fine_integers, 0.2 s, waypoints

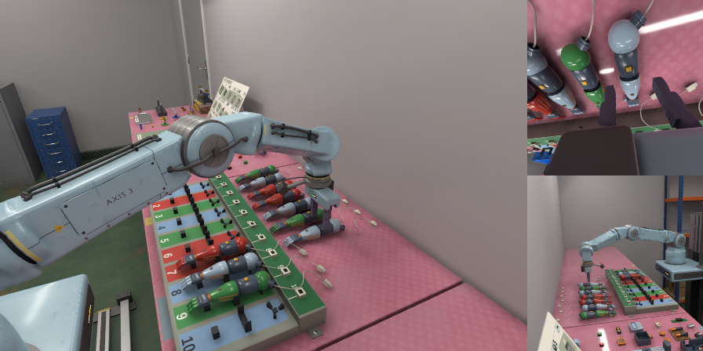R 739 209 35, -1 0 -100, 0 -100 0, 48. Base. Camera 347 -388 492, 34 83 -44, 92 -39 -3
73936,20877,3527,31379,-35,-181,4790,0,0,0

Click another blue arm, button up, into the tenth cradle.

75013,20853,2927,31418,-48,-58,4790,1,0,0
